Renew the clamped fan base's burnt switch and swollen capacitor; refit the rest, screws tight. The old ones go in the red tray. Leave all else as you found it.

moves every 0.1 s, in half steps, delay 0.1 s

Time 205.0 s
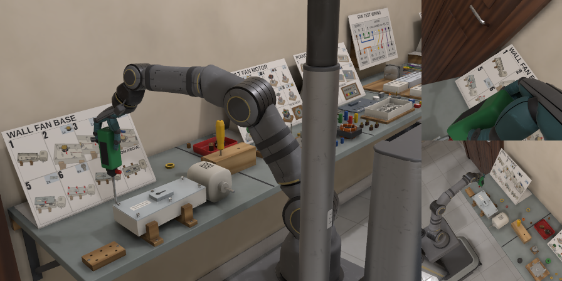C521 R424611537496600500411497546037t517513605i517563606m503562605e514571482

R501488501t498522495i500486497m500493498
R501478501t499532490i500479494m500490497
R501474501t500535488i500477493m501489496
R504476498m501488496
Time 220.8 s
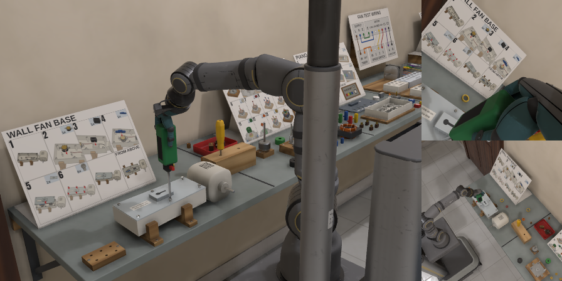C521 R462611540495600501448497586036t512514604i517562605m503563605e542561471

hold
R499510501499502499500
hold
hold
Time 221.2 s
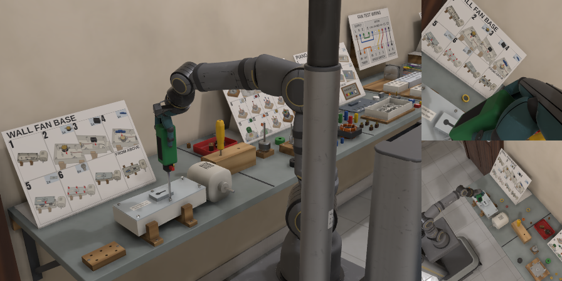C521 R461612540495600501449497586036t512514604i517562605m503563605e542561471

R500510503
hold
R501510501
hold
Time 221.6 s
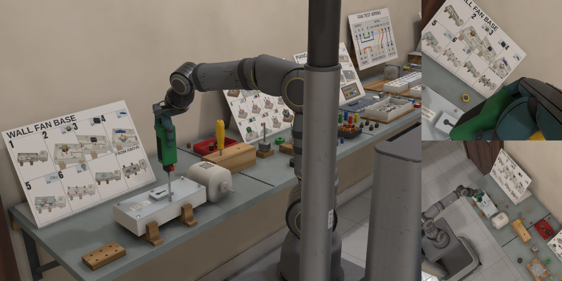C521 R461612540495600501449497586036t512514604i517562605m503563605e542561471

hold
hold
R500510503
hold
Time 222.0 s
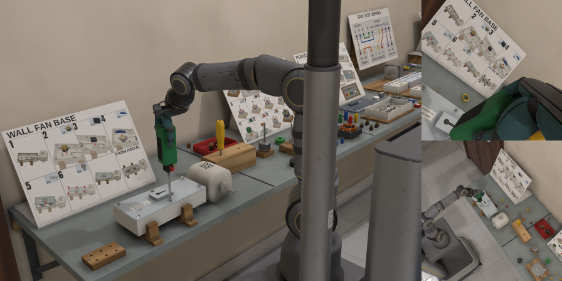C521 R462612540495600501449497586036t512514604i517562605m503563605e542561471

hold
hold
hold
R500510500
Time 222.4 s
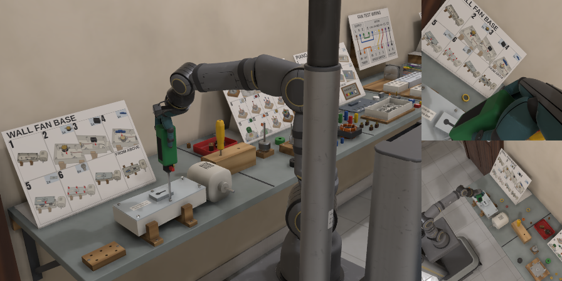C521 R462612540495600501449497586036t512514604i517562605m503563605e542561471

hold
hold
R500510503499502499500
hold
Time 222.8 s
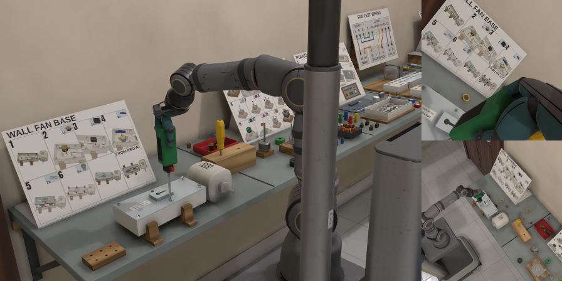C521 R462612540495600501449497586036t512514604i517562605m503563605e542561471

hold
R500510503
hold
hold
